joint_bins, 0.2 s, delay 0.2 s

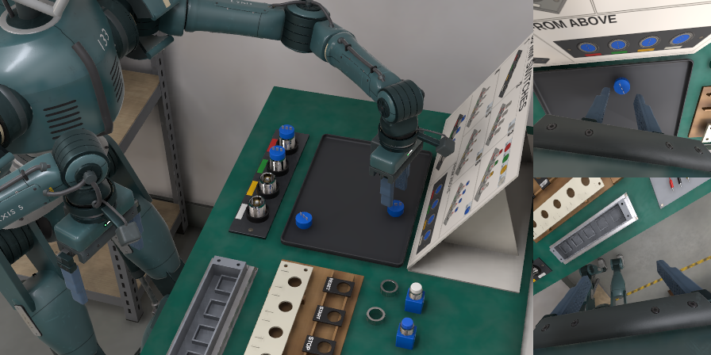R joints 107 59 -84 116 108 -104 60, 380 -243 240, 0 0 -100, 0 -100 0, 110. L joints 74 38 -70 70 75 -94 28, 570 277 59, 0 0 -100, -2 -100 0, 41. Torso joints 388. Base. Camera 1076 -783 1195, -44 58 -68, 82 57 -4

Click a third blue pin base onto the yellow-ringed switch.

128 128 128 128 128 128 128 255 128 128 128 128 128 128 128 96 128 128 128 128
